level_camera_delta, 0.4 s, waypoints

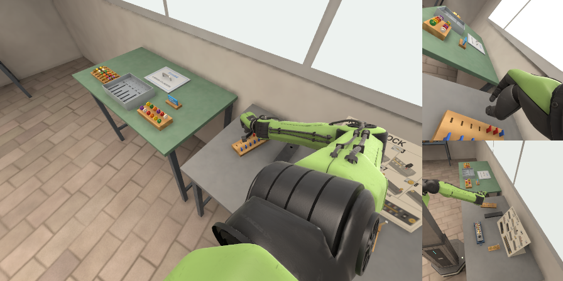R 165 650 593, 7 95 30, -34 -26 90, 4, tips 15 33 124, 16 60 125, 7 43 74, -10 41 66. Base. Head -46 52. Camera 780, 0 78 62, 100 0 0

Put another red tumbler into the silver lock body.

R558497557507549507500t501501500i500500500m500500500r500500500 B500500500
